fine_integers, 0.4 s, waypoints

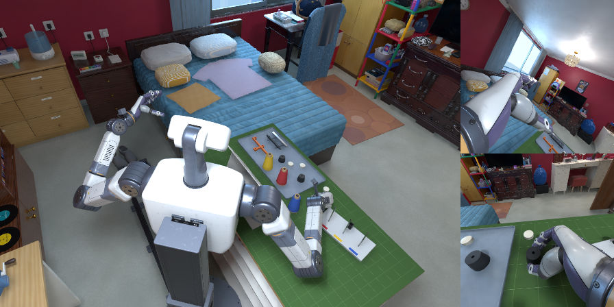R 518 -505 23, 60 23 -77, 37 -93 0, 35, tips 15 18 124, 24 67 126, 7 70 125, -10 40 66, -22 39 60. L 523 319 464, 47 -87 -16, -83 -37 -42, 96, tips 15 12 123, 21 -106 124, 4 -106 125, -13 -107 122, -28 -104 102. Base. Camera -508 -208 1276, 69 13 -71, 21 -98 3
51836,-50517,2286,-27905,-5294,-10122,3540,1518,1791,12407,2377,6685,12579,651,6977,12546,-1012,4035,6639,-2166,3914,6003,52318,31866,46391,15513,-14647,17188,9600,1500,1196,12309,2112,-10563,12425,397,-10617,12531,-1257,-10692,12153,-2815,-10436,10223,0,0,0

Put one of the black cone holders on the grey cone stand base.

51836,-50517,2686,-27846,-5400,-10225,1716,1637,4043,11952,2265,5848,12271,556,5952,12238,-1009,4033,6256,-2029,3916,5607,52315,31865,46371,15512,-14646,17188,9600,1500,1195,12310,2112,-10562,12425,397,-10616,12531,-1257,-10692,12153,-2815,-10435,10223,11,12,-2
